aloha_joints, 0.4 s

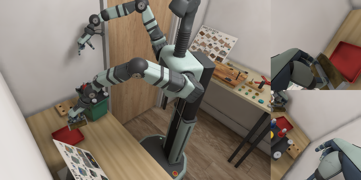R joints 158 14 -12 91 -20 -35 -28, 560 -275 401, -1 -1 -100, 90 44 -1, 68, tips 9 -23 97, 12 79 106, 6 37 62, -8 34 55. L joints 121 -5 26 76 35 -7 11, 641 102 197, -1 0 -100, -96 -27 1, 23, tips 13 -15 105, 12 -63 105, 6 -38 53, -9 -35 48. Torso joints 829. Base. Camera 522 793 974, -21 -73 -65, -97 23 6
[2.116, -0.088, 0.447, 1.335, 0.618, -0.131, 0.186, 0.28, 0.013, -0.015, 0.105, 0.012, -0.063, 0.105, 0.006, -0.038, 0.053, -0.009, -0.035, 0.048, 2.759, 0.236, -0.206, 1.596, -0.351, -0.609, -0.496, 0.84, 0.009, -0.023, 0.097, 0.012, 0.079, 0.106, 0.006, 0.037, 0.062, -0.008, 0.034, 0.055, 0.829, 0.000, 0.000, 0.000]

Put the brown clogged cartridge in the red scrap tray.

[1.903, -0.159, 0.350, 0.836, 0.402, -0.377, -0.114, 0.10, 0.013, -0.024, 0.104, 0.013, -0.053, 0.103, 0.006, -0.038, 0.053, -0.009, -0.036, 0.047, 2.761, 0.236, -0.207, 1.599, -0.351, -0.608, -0.497, 0.84, 0.009, -0.023, 0.098, 0.012, 0.079, 0.106, 0.005, 0.037, 0.062, -0.008, 0.034, 0.054, 0.829, 0.000, 0.000, 0.000]
